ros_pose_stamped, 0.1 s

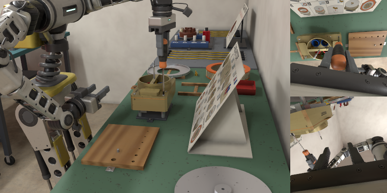R 267 -158 151, 25 96 15, -97 25 -1, 48. L 481 -85 273, 0 0 -100, -27 -96 0, 30. Base. Camera 693 -1163 529, -24 90 -36, 97 24 -4
right_pose: {position: {x: 0.2672, y: -0.1581, z: 0.1514}, orientation: {x: -0.402, y: 0.511, z: 0.462, w: 0.603}}
right_gripper: {position: 0.0482}
left_pose: {position: {x: 0.4814, y: -0.0847, z: 0.2734}, orientation: {x: 0.991, y: -0.137, z: -0.002, w: 0.001}}
left_gripper: {position: 0.0303}
base: {forward: 0.0000, left: 0.0000, turn_left: 0.000}

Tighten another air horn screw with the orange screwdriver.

right_pose: {position: {x: 0.2675, y: -0.1581, z: 0.1513}, orientation: {x: -0.401, y: 0.512, z: 0.462, w: 0.603}}
left_pose: {position: {x: 0.4814, y: -0.0845, z: 0.2694}, orientation: {x: 0.982, y: -0.189, z: -0.002, w: 0.001}}
left_gripper: {position: 0.0140}
